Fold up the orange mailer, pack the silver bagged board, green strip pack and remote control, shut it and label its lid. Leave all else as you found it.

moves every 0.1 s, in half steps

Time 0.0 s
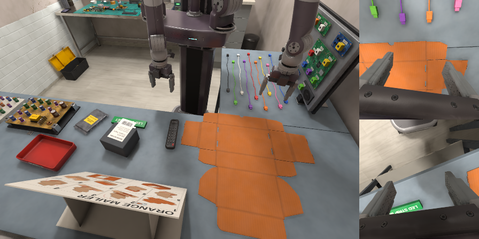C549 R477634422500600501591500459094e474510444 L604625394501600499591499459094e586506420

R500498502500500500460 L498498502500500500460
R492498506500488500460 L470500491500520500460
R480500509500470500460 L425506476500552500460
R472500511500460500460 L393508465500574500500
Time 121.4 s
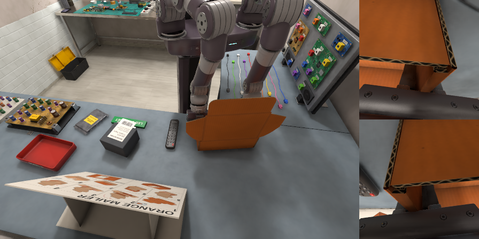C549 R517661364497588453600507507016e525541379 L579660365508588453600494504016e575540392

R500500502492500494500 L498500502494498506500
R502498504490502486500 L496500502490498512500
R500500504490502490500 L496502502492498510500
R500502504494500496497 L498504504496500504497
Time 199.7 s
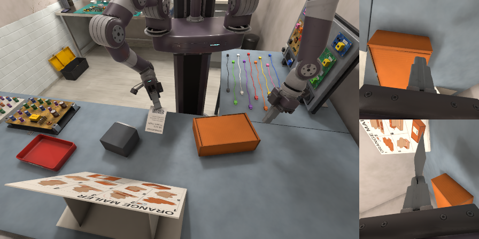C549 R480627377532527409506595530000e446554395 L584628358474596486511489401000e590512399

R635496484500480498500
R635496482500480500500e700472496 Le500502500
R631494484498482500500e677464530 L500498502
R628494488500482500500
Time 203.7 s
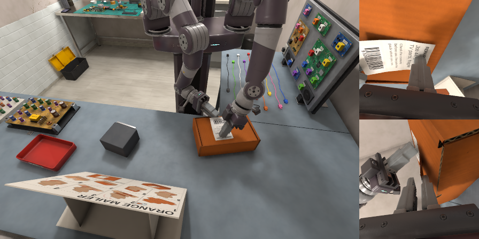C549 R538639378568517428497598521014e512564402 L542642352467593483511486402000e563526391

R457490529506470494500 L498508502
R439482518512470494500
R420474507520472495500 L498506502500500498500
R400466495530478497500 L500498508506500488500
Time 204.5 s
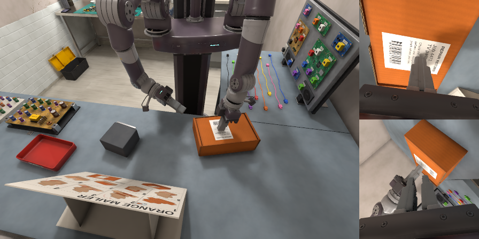C549 R503628376580538454494581558014e453537393 L541641360484598492511494401000e556521393

R405470475549518524500 L501520520
R419474477549520530500 L504516504
R435476482545518529500
R462484491527512521500 L504496506504500494500
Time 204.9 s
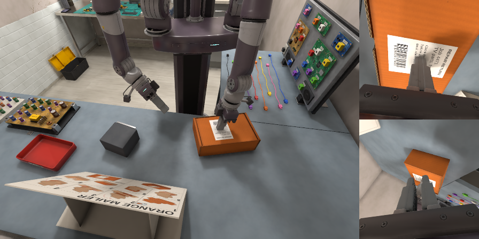C549 R484622371563569464491553585014e450515400 L541643363487599493511495401000e554523393

R486492496 L504486514508500486500
L501484538509498482500
R498498502500500500500 L498494562509498482500
R500498504 L498510548504500488500
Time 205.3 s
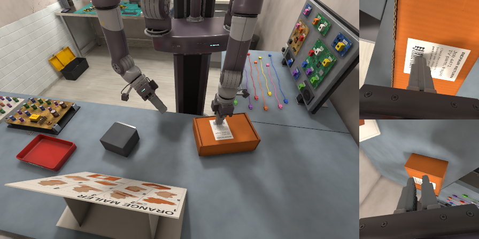C549 R483622371562571465491550586014e451512401 L541642371499600500511500401000e549519395

L501522518
L504518504
hold
hold
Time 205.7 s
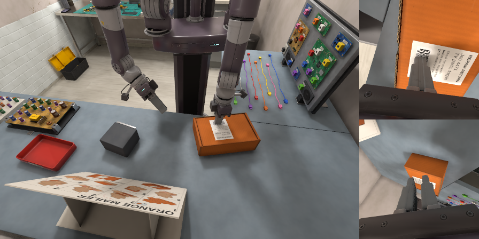C549 R483622371562571465491550586014e451512400 L541644372500600499511499401000e548521394

hold
hold
R504498500
R506498500
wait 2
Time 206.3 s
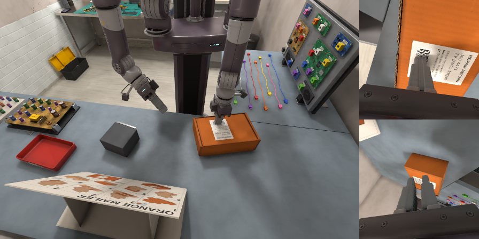C549 R484622371562571465491550586014e451512400 L541644372500600500511500401000e548521394

hold
R502498500500500500536 L502486502502500500540
L506466502502500500540
L526440503500500500540
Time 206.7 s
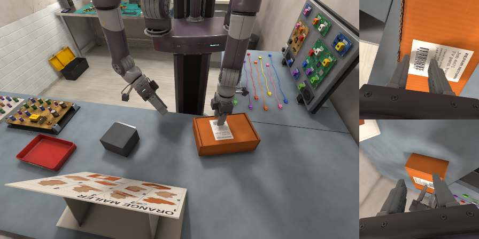C549 R484622370562571466491550586050e451512400 L542640372500600500511500401047e548519396

L550420508498500500513
L576418512
L598428515
R502498502 L613440518502500500500
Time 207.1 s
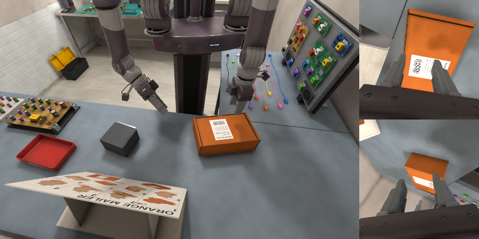C549 R484622371562571465491550586050e451512400 L559623374499600499511499401050e560504402

L623450520
L625464522
L623474524
L619480524
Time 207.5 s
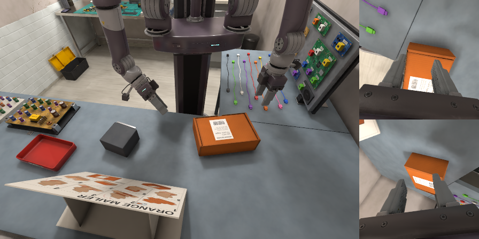C549 R484622371562571465491550586050e451512400 L586616379499600500511500401050e579496408

L609486522
L566492514
L522496505
hold
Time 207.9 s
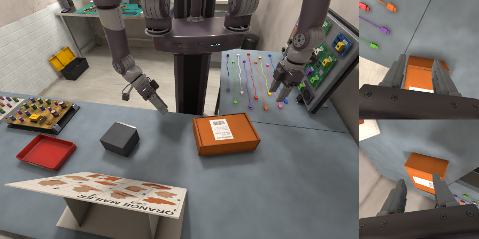C549 R484622371562571465491550586050e451512400 L598615381500600500511500401050e588495412

hold
hold
hold
hold
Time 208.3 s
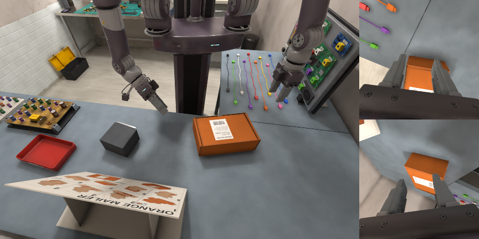C549 R484622371562571465491550586050e451512400 L598615381500600500511500401050e588496412

R500498504 L500498504
hold
R498498502 L500498502
hold
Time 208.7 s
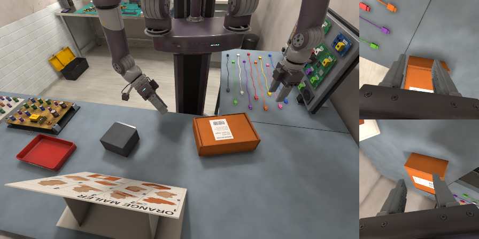C549 R484622371562571465491550586050e451512401 L598614381500600500511500401050e587495412

hold
hold
hold
hold
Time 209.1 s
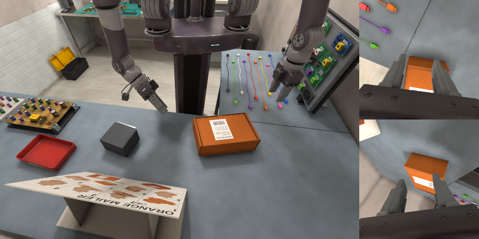C549 R484622371562571465491550586050e451512401 L598615381500600500511500401050e588495412

hold
hold
hold
hold
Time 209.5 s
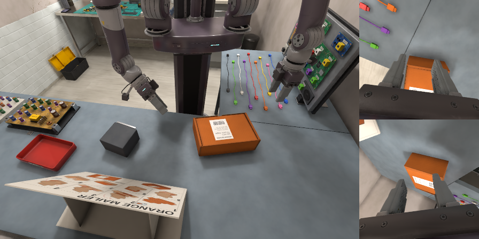C549 R484622371562571465491550586050e451512401 L598614381500600500511500401050e588495412

done
